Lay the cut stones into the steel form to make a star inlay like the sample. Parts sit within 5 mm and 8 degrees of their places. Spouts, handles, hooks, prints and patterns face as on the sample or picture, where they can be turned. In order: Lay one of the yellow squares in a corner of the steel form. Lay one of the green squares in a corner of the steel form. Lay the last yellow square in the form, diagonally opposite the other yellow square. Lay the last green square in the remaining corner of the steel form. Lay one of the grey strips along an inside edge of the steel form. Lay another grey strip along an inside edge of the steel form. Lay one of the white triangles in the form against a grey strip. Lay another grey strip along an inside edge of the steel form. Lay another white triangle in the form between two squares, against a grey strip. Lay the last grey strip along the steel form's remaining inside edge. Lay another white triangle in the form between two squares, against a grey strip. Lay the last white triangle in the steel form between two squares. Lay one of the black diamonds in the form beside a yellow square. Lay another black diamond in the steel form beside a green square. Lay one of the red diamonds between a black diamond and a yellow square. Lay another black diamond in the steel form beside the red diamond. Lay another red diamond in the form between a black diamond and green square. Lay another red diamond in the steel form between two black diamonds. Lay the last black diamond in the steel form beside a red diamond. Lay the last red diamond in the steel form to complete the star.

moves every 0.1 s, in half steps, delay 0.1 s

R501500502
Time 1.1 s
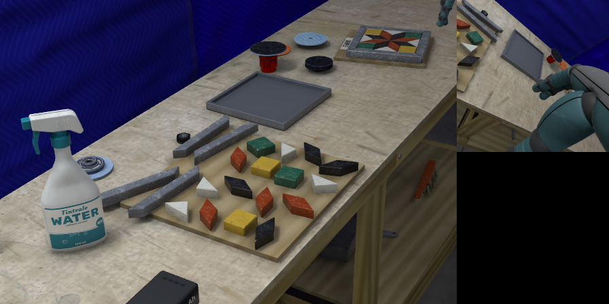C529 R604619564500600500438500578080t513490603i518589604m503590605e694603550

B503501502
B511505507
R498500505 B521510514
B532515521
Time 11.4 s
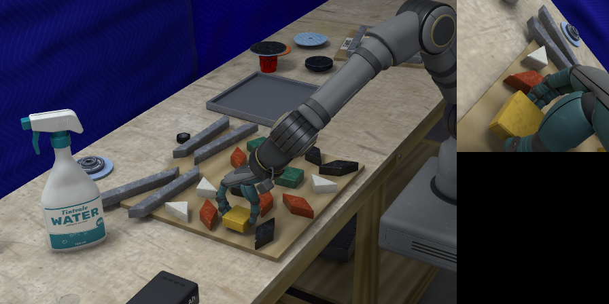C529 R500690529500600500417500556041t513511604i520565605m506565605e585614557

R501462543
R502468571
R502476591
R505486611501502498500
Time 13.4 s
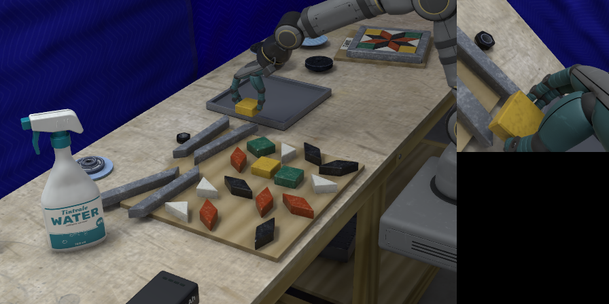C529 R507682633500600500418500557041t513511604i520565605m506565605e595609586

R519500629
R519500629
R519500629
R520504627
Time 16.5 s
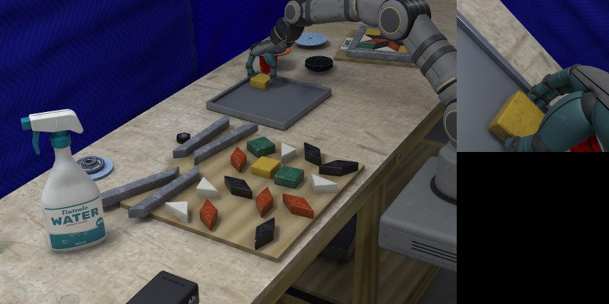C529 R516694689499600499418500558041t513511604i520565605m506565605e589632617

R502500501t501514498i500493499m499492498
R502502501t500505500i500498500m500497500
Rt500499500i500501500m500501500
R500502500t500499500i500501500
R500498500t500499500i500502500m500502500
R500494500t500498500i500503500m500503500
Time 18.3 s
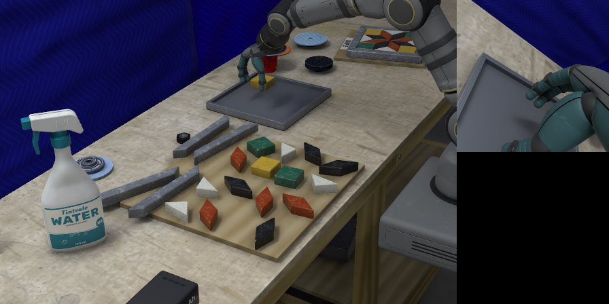C529 R510683653499600500449499586054t513506605i520573606m505573605e586613584

R509498374500546500500
R512500374500544500500
R514500374498544499500
R520500373498544499500
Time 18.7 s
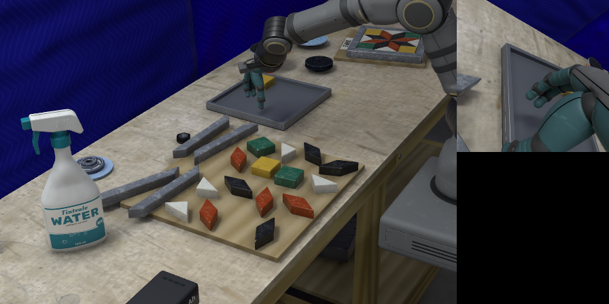C529 R511683629499600500475499597054t513506605i520573606m505573605e589610572

R522500374500546497500
R524500374500544497500
R524500374500544497500
R529502374498544499500
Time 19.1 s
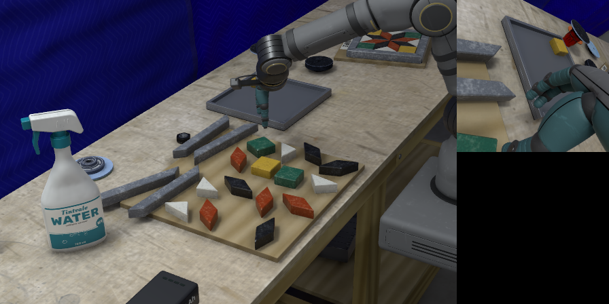C529 R516683606499600501503499600054t513506605i520573606m505573605e591609565

R529504374498544499500
R530506376498542499500
R529510387497540498500
R526512402497534498500
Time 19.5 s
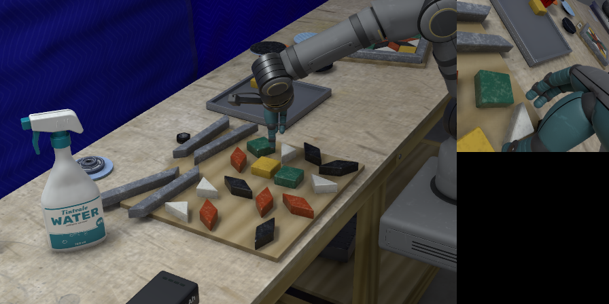C529 R521684583499600501531499595054t513506605i520573606m505573605e590611560

R519510424497528498500
R515508444498520499500
R508504469
R504502488498504499500
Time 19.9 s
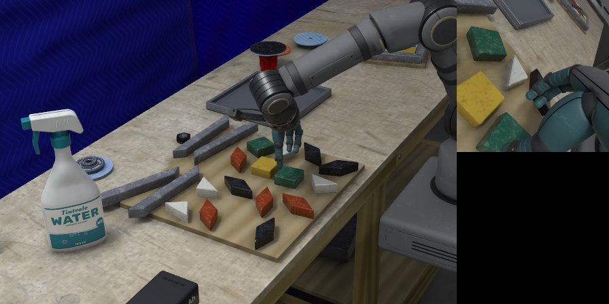C529 R525686569499600501546500589054t513506605i520573606m505573605e588612556

hold
hold
hold
hold
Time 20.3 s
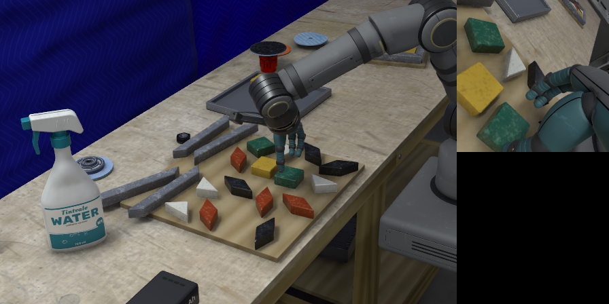C529 R525686568500600500547500588054t513506605i520573606m505573605e588612556

hold
R501500506
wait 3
R501514498
R502530497
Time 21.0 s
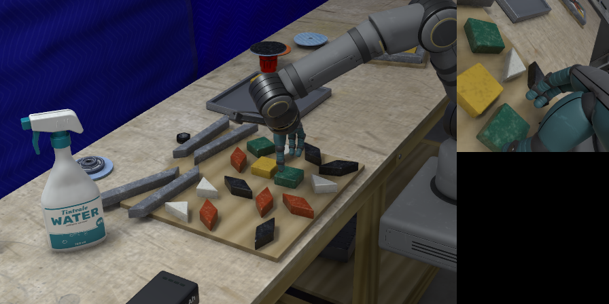C529 R525686568500600500547500588054t513506605i520573606m505573605e588612556

R502538497
R503532500
R502524501
R500516503
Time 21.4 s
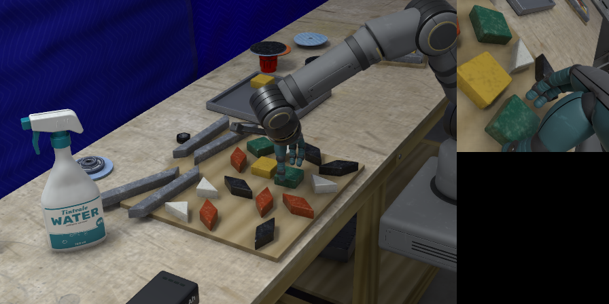C529 R525692568500600500547500588054t513506605i520573606m505573605e586614555

hold
hold
hold
Rt500503500i500499500m500497500
Rt500505500i500496500m500495500
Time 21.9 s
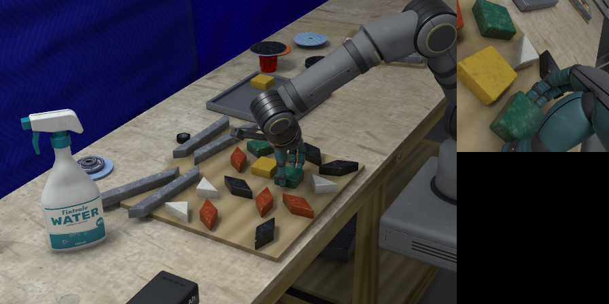C529 R525694568500600500547500588053t513506605i520572606m505572605e586614555

Rm500495500
Rt500504500i500496500m500495500
Rt500504500i500496500m500495500
Rt500499500i500495500m500499500
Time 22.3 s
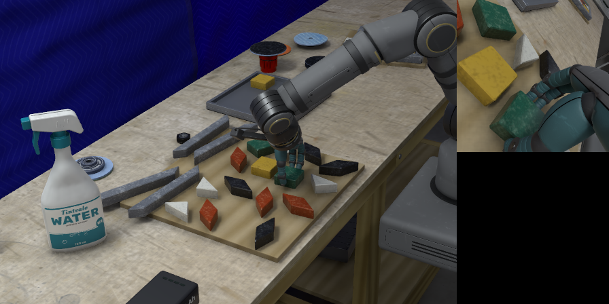C529 R525694568500600500547500588044t513510605i520568606m505567606e586614555

Ri500495500
Rt500504499i500499499m500497499
Rt500513498i499497499m500494498
Rt501520497i499494499m500492498
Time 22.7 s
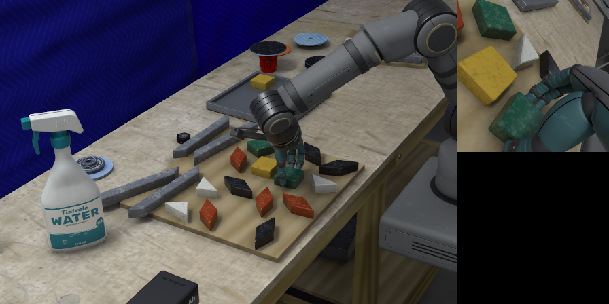C529 R525694568500600500547500588043t513510604i520566605m505566605e586614555

Ri499492499m500491498
Rt501519497i499491499m500490498
Rt501518497
R500488503
R500478503
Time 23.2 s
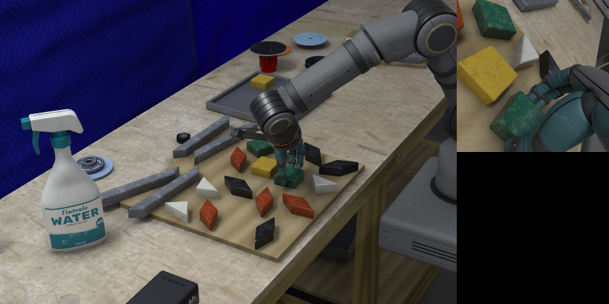C529 R525693568500600500547500588041t513512604i520566605m506566605e586614555

R500468503
R499462504
R495460514500494500500
R493462530500488500500
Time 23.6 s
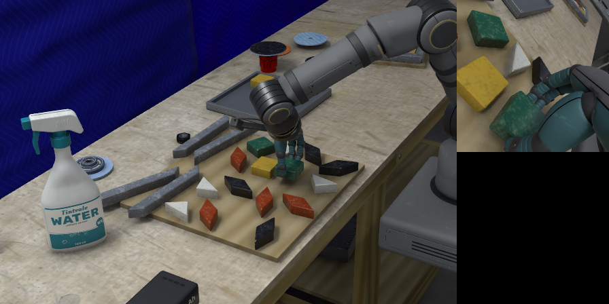C529 R525687568500600500546500589041t513512604i520566605m506566605e588612556

R490468550497480500500
R490478567496474502500
R492486584494466501500
R493494597493462502500
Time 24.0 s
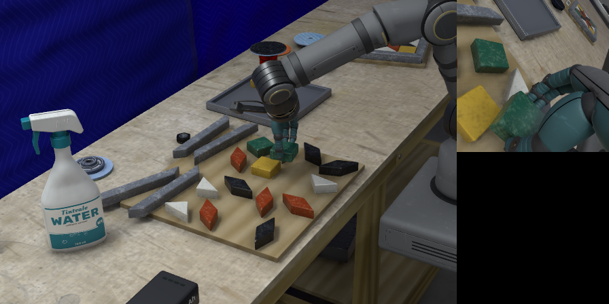C529 R523683579500600498531502595041t513512604i520566605m506566605e592609561

R497496605490462503500
R499498609489462502500
R504498612489462502500
R505500614489460502500
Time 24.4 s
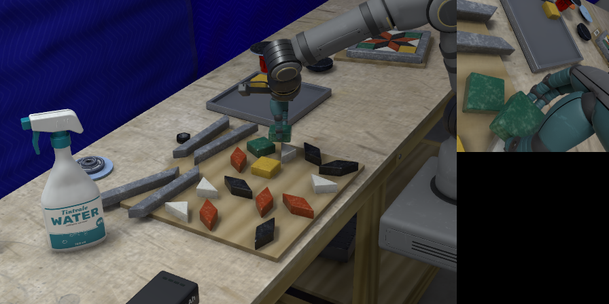C529 R523683599500600491507509599041t513512604i520566605m506566605e597607568

R510498614487460500500
R512498614487460500500
R515498614488462499500
R516498612491462498500
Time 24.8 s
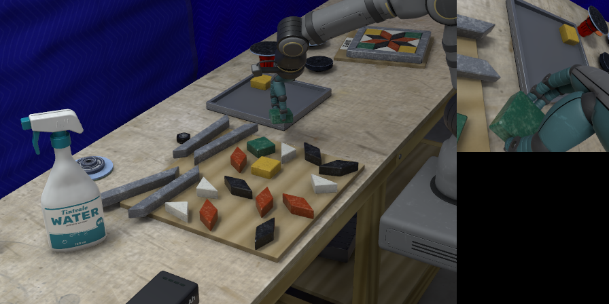C529 R525682620503598483481517597041t513512604i520566605m506566605e599606573

R519500609494460498500
R522500608497460500500
R524500605502460501500
R526498602505460504500
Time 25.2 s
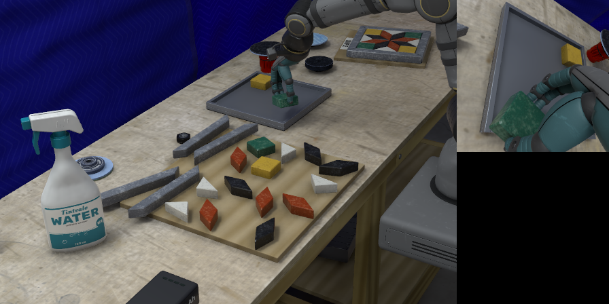C529 R529683640508598482458520589041t513512604i520566605m506566605e596607579

R528498596511460506500
R531500593516460509500
R531504588518460513500
R532510584516462515500
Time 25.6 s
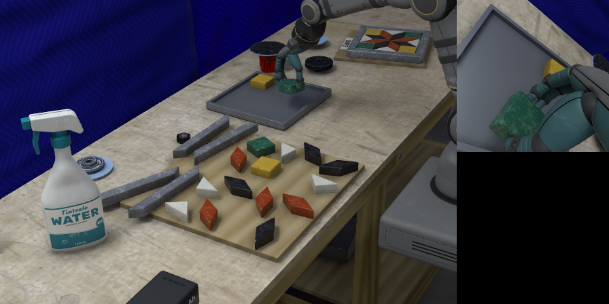C529 R534683658507599491436511576041t513512604i520566605m506566605e596609586

R532516574515464514500
R529518562510468510500
R522516544508476506500
R516510529505482504500
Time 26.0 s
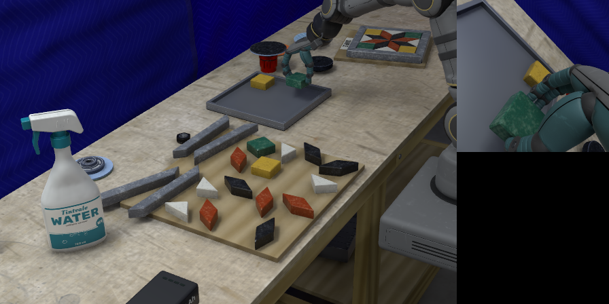C529 R539686670500600499421501562041t513512604i520566605m506566605e598610594

R508506516
hold
hold
R500498500
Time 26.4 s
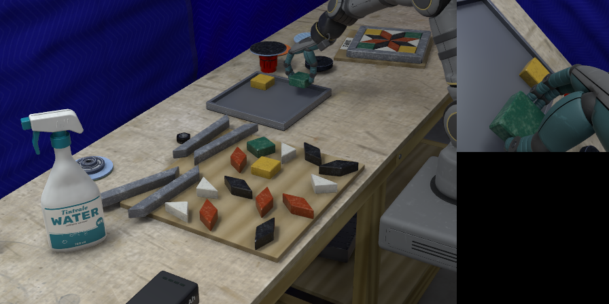C529 R540687672500600500419500558041t513512604i520566605m506566605e599611596

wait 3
R501500498
R500500497
hold
hold
